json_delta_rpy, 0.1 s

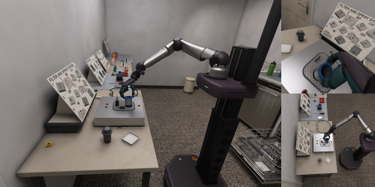R 628 -97 138, -6 26 -96, 97 25 0, 52, tips 15 10 125, 23 77 126, 6 77 126, -10 43 56, -22 42 51. Base. Camera 653 884 589, -11 -91 -40, -99 9 6

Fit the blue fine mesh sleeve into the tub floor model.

{"arm": {"position": {"x": -0.3, "y": 1.7, "z": -0.6}, "rotation": {"roll": -1.4, "pitch": -0.3, "yaw": 0.0}, "grip": 0.38}}
